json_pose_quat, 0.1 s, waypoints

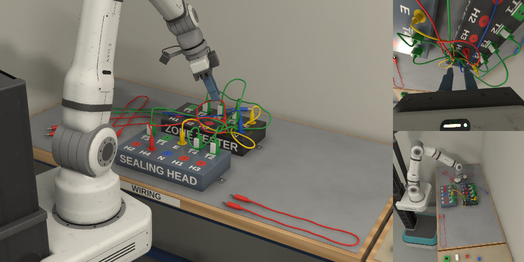R 530 55 163, 29 -29 -91, 74 67 2, 23. Base. Camera -632 -1001 805, 65 63 -43, 70 -71 2
{"arm": {"position": [0.530, 0.055, 0.163], "rotation": [0.194, 0.399, 0.893, -0.075], "gripper": 0.023}, "base": [0.000, 0.000, 0.000]}

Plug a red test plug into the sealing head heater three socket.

{"arm": {"position": [0.509, 0.020, 0.164], "rotation": [0.128, 0.432, 0.892, -0.033]}}
